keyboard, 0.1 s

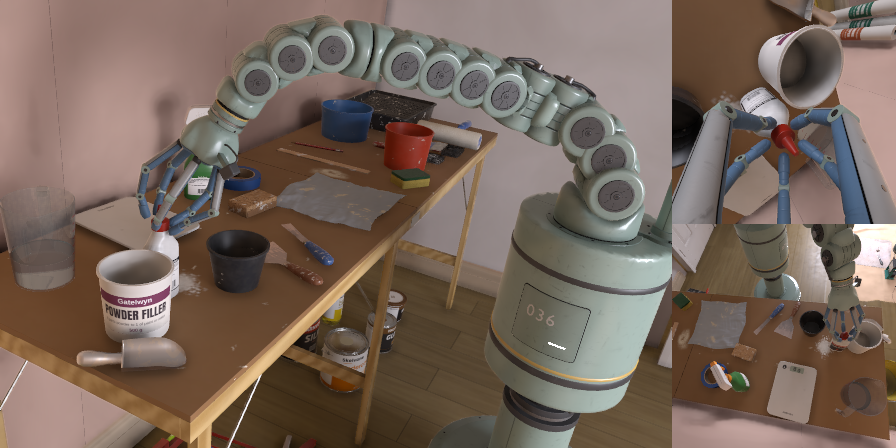R -240 455 929, -48 87 -5, -81 -42 41, 39, tips 0 -26 190, 23 -7 190, 15 20 190, -15 21 190, -23 -7 190. Camera 604, 5 42 91, 99 -11 0

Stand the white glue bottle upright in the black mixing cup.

> w1 z6 index 1 -1 0
